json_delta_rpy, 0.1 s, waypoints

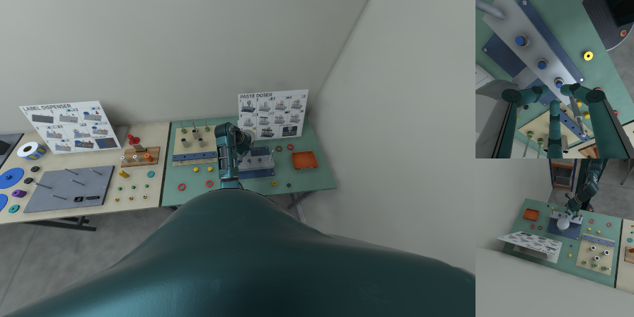R 505 -75 167, 1 0 -100, -34 94 0, 24, tips 0 -20 152, 17 10 152, -17 10 153. Base. Camera 95 -8 873, 49 -6 -87, -12 -99 0

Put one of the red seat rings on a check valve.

{"arm": {"position": {"x": -0.1, "y": 0.3, "z": -0.5}, "rotation": {"roll": 0.0, "pitch": 0.2, "yaw": 0.7}, "grip": 0.34, "thumb": {"thumb_x": 0.0, "thumb_y": -18.0, "thumb_z": 6.0}, "index": {"index_x": 16.0, "index_y": 9.0, "index_z": 5.0}, "middle": {"middle_x": -16.0, "middle_y": 9.0, "middle_z": 5.0}}}
